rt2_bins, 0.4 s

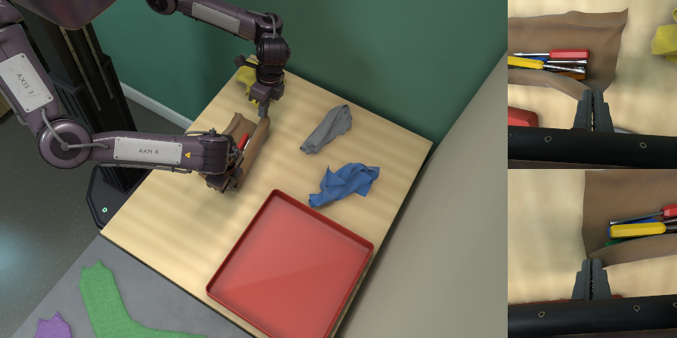R 467 -63 868, 3 11 -99, -6 99 11, 1. L 435 160 914, 3 -19 -98, -1 98 -19, 2. Base. Camera 799 -510 1957, -24 42 -88, 85 53 2

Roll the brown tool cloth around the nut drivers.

0 120 127 133 130 117 133 255 118 127 125 131 119 136 255 128 128 128
